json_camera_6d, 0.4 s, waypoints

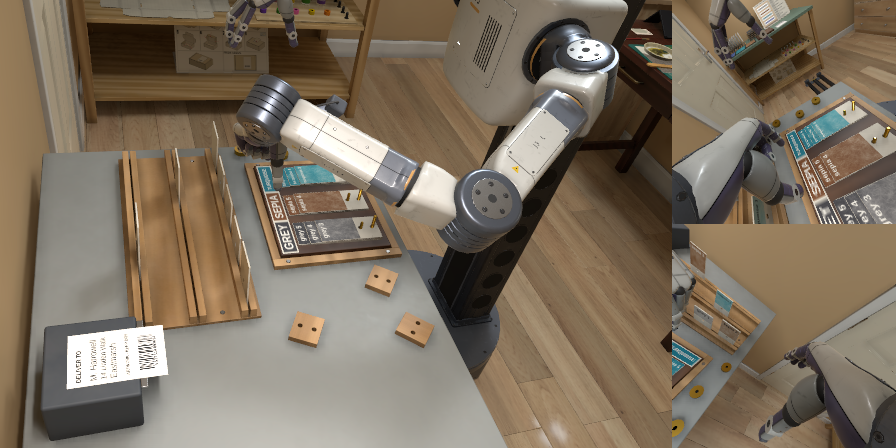R -138 -350 1154, -17 73 67, -94 8 -33, 96, tips 15 -12 123, 21 106 124, 4 106 125, -13 107 122, -28 104 102. L -109 -96 1038, -2 70 72, 28 69 -66, 42, tips 16 -7 125, 15 -86 125, 6 -43 74, -10 -40 65, -22 -40 58. Camera 731, 17 -73 -67
{"right": {"position": [-0.138, -0.350, 1.154], "rotation": [0.294, 0.683, -0.669, -0.941, 0.083, -0.329], "gripper": 0.096, "thumb": [0.015, -0.012, 0.123], "index": [0.021, 0.106, 0.124], "middle": [0.004, 0.106, 0.125], "ring": [-0.013, 0.107, 0.122], "little": [-0.028, 0.104, 0.102]}, "left": {"position": [-0.109, -0.096, 1.038], "rotation": [0.960, -0.188, 0.206, 0.278, 0.693, -0.665], "gripper": 0.042, "thumb": [0.016, -0.007, 0.125], "index": [0.015, -0.086, 0.125], "middle": [0.006, -0.043, 0.074], "ring": [-0.010, -0.040, 0.065], "little": [-0.022, -0.040, 0.058]}}

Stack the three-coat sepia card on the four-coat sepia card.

{"right": {"position": [-0.138, -0.350, 1.153], "rotation": [0.294, 0.683, -0.668, -0.941, 0.083, -0.329], "gripper": 0.096, "thumb": [0.015, -0.012, 0.123], "index": [0.021, 0.106, 0.124], "middle": [0.004, 0.106, 0.125], "ring": [-0.013, 0.107, 0.122], "little": [-0.028, 0.104, 0.102]}, "left": {"position": [-0.178, -0.057, 0.959], "rotation": [0.808, 0.212, 0.549, 0.273, 0.692, -0.668], "gripper": 0.042, "thumb": [0.016, -0.008, 0.125], "index": [0.015, -0.086, 0.125], "middle": [0.006, -0.044, 0.073], "ring": [-0.010, -0.040, 0.065], "little": [-0.021, -0.040, 0.060]}}
